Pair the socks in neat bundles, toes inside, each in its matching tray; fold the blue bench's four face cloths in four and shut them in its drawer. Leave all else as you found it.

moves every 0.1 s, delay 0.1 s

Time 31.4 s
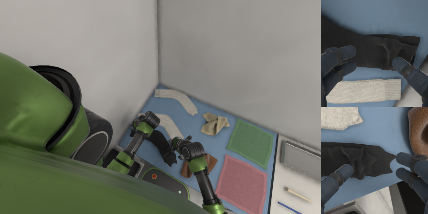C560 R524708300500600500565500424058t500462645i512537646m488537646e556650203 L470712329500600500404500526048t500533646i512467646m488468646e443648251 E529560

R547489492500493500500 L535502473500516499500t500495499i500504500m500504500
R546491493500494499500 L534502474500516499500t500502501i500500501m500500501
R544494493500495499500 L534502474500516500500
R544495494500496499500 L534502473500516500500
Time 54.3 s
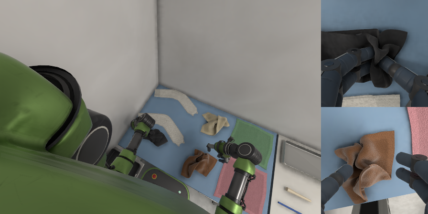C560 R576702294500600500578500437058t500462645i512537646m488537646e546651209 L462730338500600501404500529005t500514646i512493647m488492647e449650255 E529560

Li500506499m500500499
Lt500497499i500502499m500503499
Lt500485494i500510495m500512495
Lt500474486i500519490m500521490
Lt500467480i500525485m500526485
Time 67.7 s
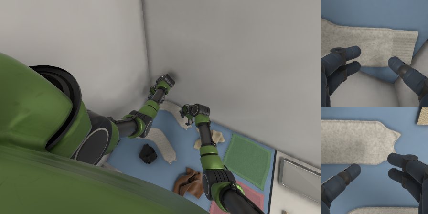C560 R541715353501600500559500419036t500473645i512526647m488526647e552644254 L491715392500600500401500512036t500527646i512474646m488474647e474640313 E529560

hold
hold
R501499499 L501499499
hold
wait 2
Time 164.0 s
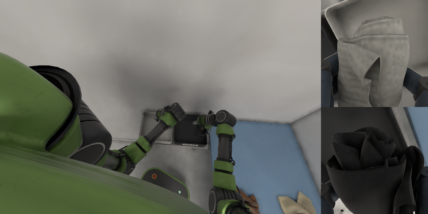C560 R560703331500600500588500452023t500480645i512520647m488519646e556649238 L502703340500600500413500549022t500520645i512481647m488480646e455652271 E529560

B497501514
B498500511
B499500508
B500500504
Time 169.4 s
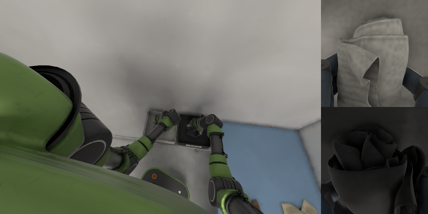C560 R555728337500600500588500452023t500480645i512520647m488519646e557647247 L499728345500600500412500548022t500520645i512481647m488480646e458651275 E529560

hold
hold
hold
hold
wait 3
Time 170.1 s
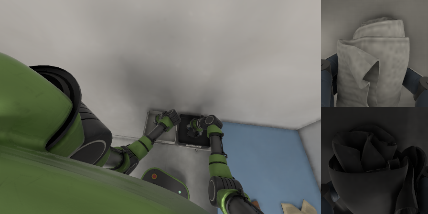C560 R555729337500600500588500452022t500480645i512520647m488519646e557647247 L499729345500600500412500548022t500520645i512481647m488480646e459651275 E529560

hold
Rt500499500i500501500m500501500 Lt500501500i500499500m500499500
Rt500486503i500514502m500514503 Lt500513502i500487502m500488502
Rt500466502i500533502m500533502 Lt500531502i500469502m500470502
Rt500458500i500541500m500541500 Lt500538500i500462500m500462500
Rt500463497i500537497m500538497 Lt500529498i500466497m500465498
Rt500481497i500528494m500528494 Lm500473495
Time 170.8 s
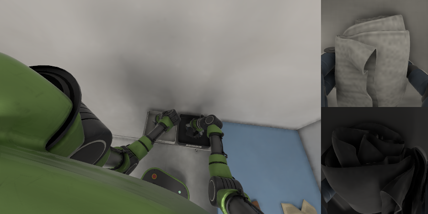C560 R555729337500600500588500452076t500452648i512545650m488545649e557647247 L500729346500600500412500548071t500545648i512457649m488458649e459651275 E529560

Rt500494498i500511496m500510497 Lt500506499i500493498m500482495
Rt500501500i500500499m500500499 Li500500499m500495499
Ri500495501m500495501 Li500502500m500504501
Lm500508502
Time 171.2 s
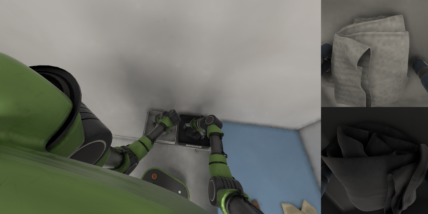C560 R555729337500600500588500452117t500434645i512569645m488568645e557647247 L499729345500600500412500548108t500561646i512439646m488432644e459651275 E529560

Ri500497501m500498501
hold
hold
hold
hold
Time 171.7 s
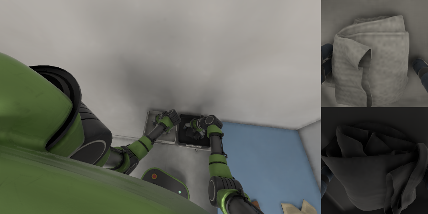C560 R555729337500600500588500452112t500435646i512564646m488564646e557647247 L499729345500600500412500548104t500561646i512440646m488439646e459651275 E529560

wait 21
R500491499 L500492499
R500484499 L500484499
R500477499 L500477499
R499474499 L499475499
R499473499 L499474499
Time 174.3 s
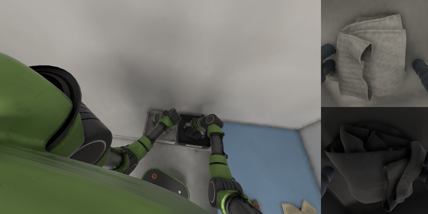C560 R555726337500600500588500452112t500435646i512564646m488564646e557647246 L499726345500600500412500548104t500561646i512440646m488439646e458651274 E529560

R499473499 L499473499
R500472498 L500472497
R500471498 L500471495
R500470496 L499470491
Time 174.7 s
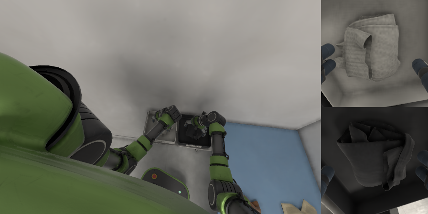C560 R555717337500600500588500452112t500435646i512564646m488564646e556648244 L499717345500600500412500548104t500561646i512440646m488439646e457651273 E529560

R499470495 L498469488
R499469493 L497469485
R498470493 L497470484
R499478494 L498478487
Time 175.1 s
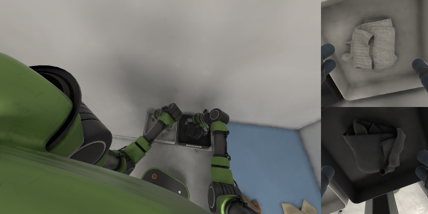C560 R555707336500600500588500452112t500435646i512564646m488564646e556648242 L499707342500600500412500548104t500561646i512440646m488439646e455651271 E529560

hold
R500495498
hold
hold
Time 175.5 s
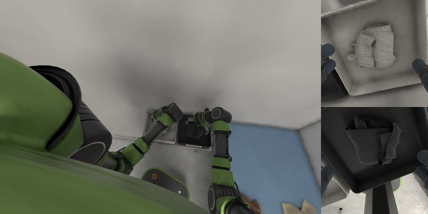C560 R555702334500600500588500452112t500435646i512564646m488564646e556649241 L498702339500600500412500548104t500561646i512440646m488439646e453651270 E529560

hold
B500500498
B499498493
B497496484
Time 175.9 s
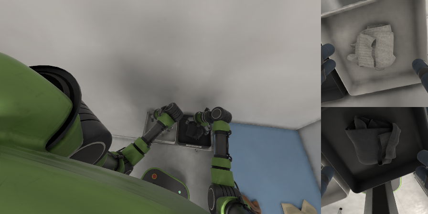C560 R555702334500600500588500452112t500435646i512564646m488564646e556649241 L498702339500600500412500548104t500561646i512440646m488439646e453651269 E529560

B495493475
B494492467
B493490459
B491488451
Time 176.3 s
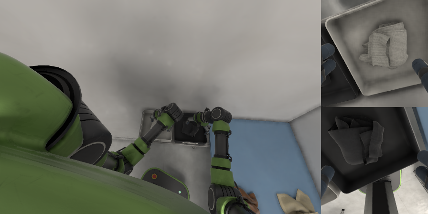C560 R555702334500600500588499452112t500435646i512564646m488564646e556649240 L499702339500600500412500548104t500561646i512440646m488439646e454651269 E529560

B490486445
B489485439
B488483433
B486482427
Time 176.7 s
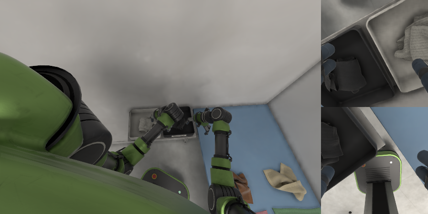C560 R555702334500600500588500452112t500435646i512564646m488564646e556649240 L498702339500600500412500548104t500561646i512440646m488439646e453651269 E529560

B486481423
B485481420
B485480418
B484480417
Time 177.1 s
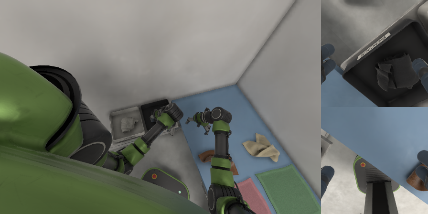C560 R555702334500600500588500452112t500435646i512564646m488564646e556649240 L498702339500600500412500548104t500561646i512440646m488439646e453651269 E529560

B484480416
B484480416
B484480417
B485480419
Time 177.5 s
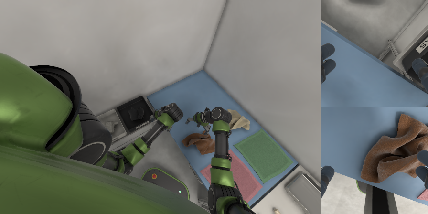C560 R555702334500600500588500452112t500435646i512564646m488564646e556649240 L498702339500600500412500548104t500561646i512440646m488439646e453651269 E529560

B485481422
B486482426
B487483430
B489484435
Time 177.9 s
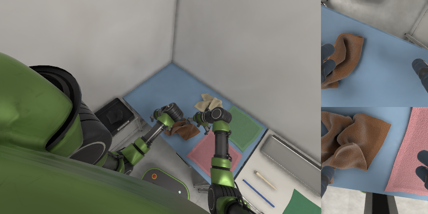C560 R555702334500600500588500452112t500435646i512564646m488564646e555649241 L498702339500600500412500548104t500561646i512440646m488439646e453651269 E529560

B490486441
B491488449
B492489456
B493491463
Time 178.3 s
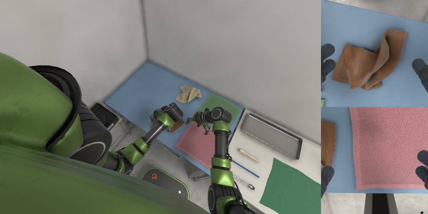C560 R555702335500600500588500452112t500435646i512564646m488564646e555649241 L498702339500600500412500548104t500561646i512440646m488439646e453651270 E529560

B495493471
B496495480
B498497489
hold
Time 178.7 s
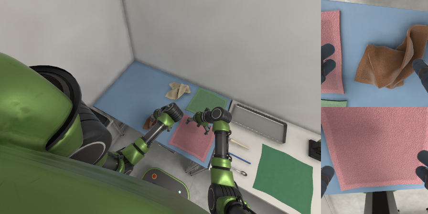C560 R555702335500600500588500452112t500435646i512564646m488564646e555649241 L498702339500600500412500548104t500561646i512440646m488439646e453651270 E529560

hold
hold
hold
hold
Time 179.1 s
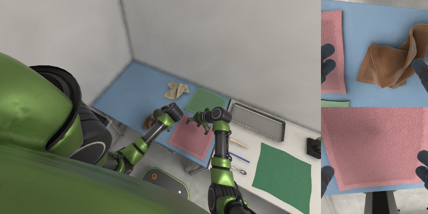C560 R555702334500600500588500452112t500435646i512564646m488564646e556649240 L498702339500600500412500548104t500561646i512440646m488439646e453651269 E529560

hold
E494501
E474504
E445508
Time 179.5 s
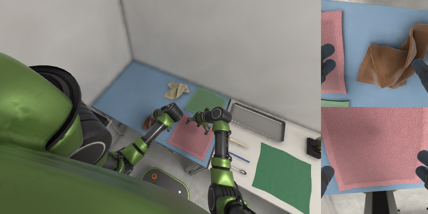C560 R554702335500600500588500452112t500435646i512564646m488564646e556649241 L498702339500600500412500547104t500561646i512440646m488439646e453651269 E528560

E422511
E417512
E436509
hold
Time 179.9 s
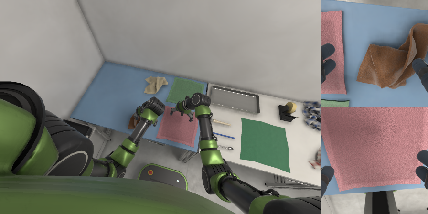C562 R526701347500600500597500477112t500435646i512564646m488564646e552648257 L470701336500600500403500523104t500561646i512440646m488439646e446651257 E513562

hold
hold
hold
hold
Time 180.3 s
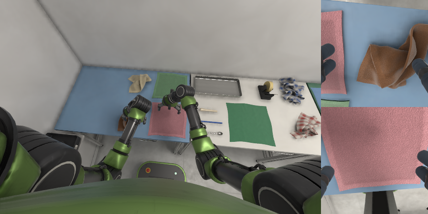C563 R512701350500600500599500490112t500435646i512564646m488564646e549648264 L458701332500600500400500510104t500561646i512440646m488439646e443651250 E506563

hold
R501499499i500498500m500499500 Li500502501m500502501
R505500499502496499500t500509500i500490500m500490500 L500499501500501500500t500491500i500510501m500510501
R510501499504493499500t500511500i500487500m500488500 L501499502500503500500t500489500i500513500m500513500
R515502499506488498500t500511500i500487500m500488500 L501499505500505500500t500489500m500511500
R520502498508484497500t500511499i500487500m500488500 L501500506500506500500t500489500i500511500m500511500
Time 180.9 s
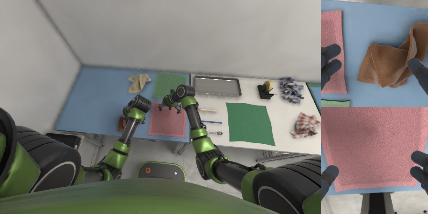C563 R513701350501600503600499494094t500443646i512554646m488555646e549648263 L458701333500600500401500512086t500553646i512450647m488449647e443651251 E506563

R523502498509481496500t500511500i500487500m500488500 L501500507500507500500t500489500i500512500m500512500
R525503498510479495500t500512500i500487500m500488500 L502500507500507500500t500489500i500512500m500512500
R525503499511478495500t500512500i500488500m500488500 L502499508501508500500t500489500i500512500m500512500
R524503499511478495500t500512500i500488500m500488500 L502499508501508500500t500488500i500512500m500512500
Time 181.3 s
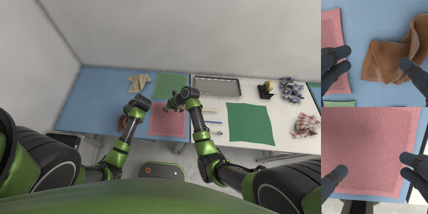C563 R521702350504599513599494515067t500457646i512539646m488541646e551649260 L458701335500600499402500519061t500540646i512463647m488462647e444651252 E506563

R521503499511478495500t500512500i500488500m500488500 L502499509501508500500t500488500i500511500m500511500
R520502500511478495500t500512500i500495500m500489500 L502500509500508500500t500495499i500504499m500504499
R517502501509477494500t500505500i500495500m500495500 L502500509500508500500t500485496i500512497m500512497
R516503501508477493500t500505500i500497500m500496500 L502500508500508500500t500496499i500503499m500503499
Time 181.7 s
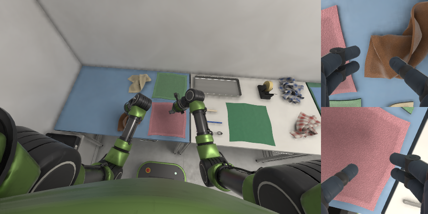C563 R528703351504596527591486538041t500471646i512528646m488528647e552649257 L459701339500600500404500528039t500529645i512473646m488472646e444651253 E506563

R514502502506477491500t500506498i500494499m500496499 L502500508500508500500t500488497i500509498m500509498
R513502502505478490500t500502500i500498500m500498500 L503500507500508500500t500504502i500497502m500498502
R512501502505478489500t500505498i500496499m500496499 L503500508501508500500
R511502503505478488500t500499501i500501501m500500501 L503499508501508500500
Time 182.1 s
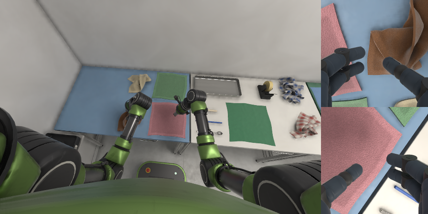C563 R533704352505594535577474559033t500475645i512524646m488525646e552649256 L460701341500600499407500537026t500522644i512478646m488478646e445651255 E506563

R510502503505478488500 L503499508501508500500m500498500
R510502503504478489500 L503499508500508500500
R510501503504478489500 L503500508500508500500
R510501504504478489500 L503500507500508500500
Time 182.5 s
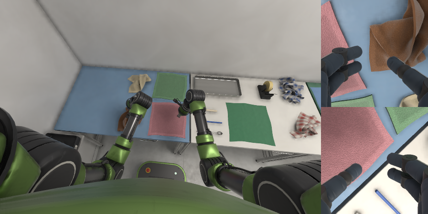C563 R536705353507591542556462574034t500474646i512525647m488525647e552649257 L461701344500600500411500545033t500526646i512475647m488475647e445651256 E506563

R508501504505478489500 L503500507500508500500
R507501503505478489500 L503500507500508500500
R506501503505478488500 L503500508500508500500
R506501503504477488500 L503500507500508500500
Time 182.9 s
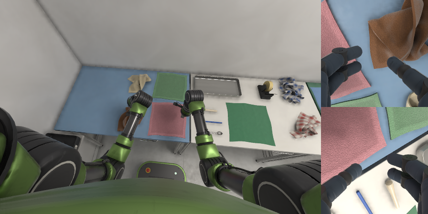C563 R539705355507587548530452582034t500474646i512525647m488525647e552649257 L462701347500600500415500553034t500526646i512475647m488475646e446651257 E506563

R505501503502477489500 L503500507501508500500
R505501502499477490500 L503500507501508500500
R504500502497478490500 L504500508501508500500
R504500502496478489500 L504500508500508500500
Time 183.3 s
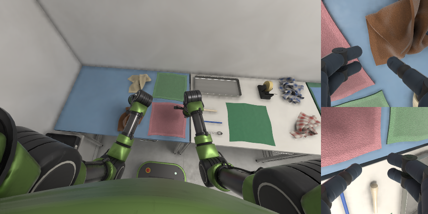C563 R541706356504586551502449586034t500474646i512525647m488525647e552649257 L463702350500600500421500561034t500526646i512475647m488475646e446650258 E506563

R503500503495478489500 L504500507500508500500
R503499503494478489500 L503500507500508500500
R503499503494478490500 L503500506500509500500
R503500502494478490500 L503500507500508500500
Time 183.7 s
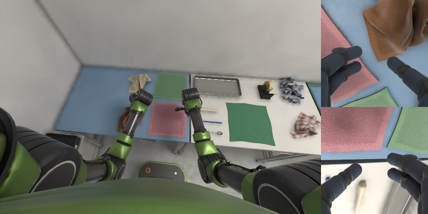C563 R542706357503588547474455586034t500474646i512525647m488525647e551649260 L464702353500600500426500568034t500526646i512475647m488475646e447650260 E506563

R503500502495478489500 L504500507500508500500
R503500502495478489500 L504501507500508500500
R502500502495478489500 L504501507501508500500
R502499502494478489500 L505501507501508499500
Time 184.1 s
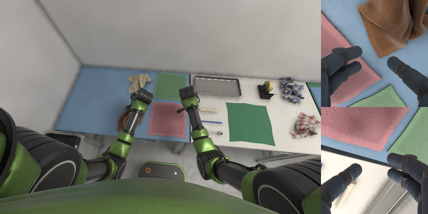C563 R543706358502591542449465578034t500474646i512525647m488525647e550648263 L465702355499600500433500574034t500526646i512475647m488475646e447650261 E506563

R501500502494477489500 L505500506501508499500
R501500502494477490500 L505501506500508500500
R501500502494477491500 L505501506500508500500
R501500503494477492500 L505502506500508500500
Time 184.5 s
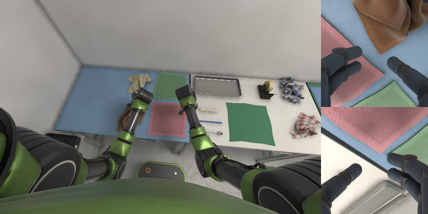C563 R543706359503593536427477564034t500474646i512525647m488525647e549647265 L467703358500600500440500580034t500526646i512475647m488475646e447650262 E506563

R500500503494477493500 L505502506500508500500
R500501503494477495500 L506502506500508500500
R500501503493477496500 L506501506500508500500
R501501503493476496500 L507502506500509500500
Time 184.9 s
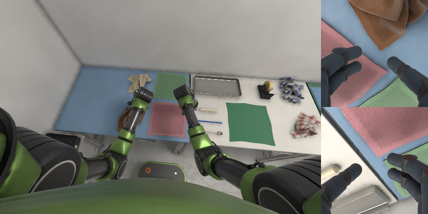C563 R543707360501596530411487544034t500474646i512525647m488525647e548647267 L468704360500600500448500585034t500526646i512475647m488475646e448650263 E506563

R500501503492476496500 L506502506500509500500
R500502503492476496500 L507503507501508500500
R500502504492476497500 L507502506501508500500
R500502503493478497500 L507503506501507500500
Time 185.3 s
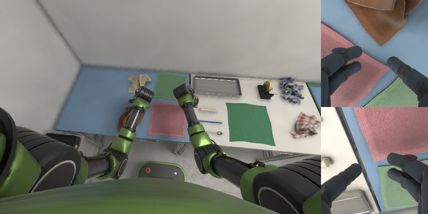C563 R543708361498598520402494519034t500474646i512525647m488525647e547646269 L470705362500600500456500590034t500526646i512475647m488475646e449650265 E506563

R500500502495484498500 L504502503500506500500
hold
hold
hold
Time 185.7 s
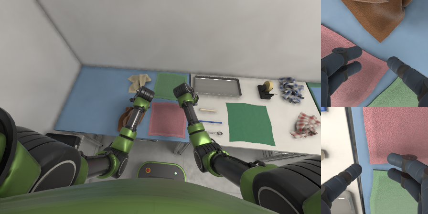C563 R543708362497599514400497502034t500474646i512525647m488525647e547646270 L472705363500600500462500592034t500526646i512475647m488475646e449650266 E506563

hold
R500500499
hold
R499500500499496499500 L502500501500501500500
R499501501497488498500 L504501503500503500500
R499501503495482497500 L506502504500506500500
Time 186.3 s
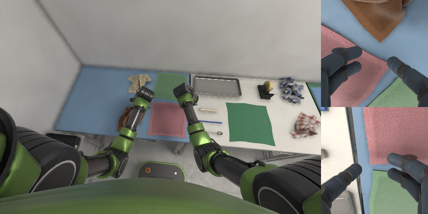C563 R543708362497599514400497500034t500474646i512525647m488525647e547646270 L472705364500600500463500593034t500526646i512475647m488475646e449650266 E506563

R499502503493478497500 L507503505500508500500
R499502504493477497500 L508503506500508500500
R499502503492476497500 L508504506500508500500
R499502503494476497500 L508504506500508500500
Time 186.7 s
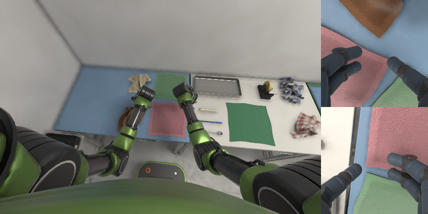C563 R543709363498600505403500476034t500474646i512525647m488525647e547645271 L474707366500600500470500595034t500526646i512475647m488475646e450649267 E506563

R499502503496475498500 L508504505500508500500
R499502503498475499500 L508503505501508499500
R499502503499475499500 L509503505501508499500
R498502503500475500500 L508504505500508500500
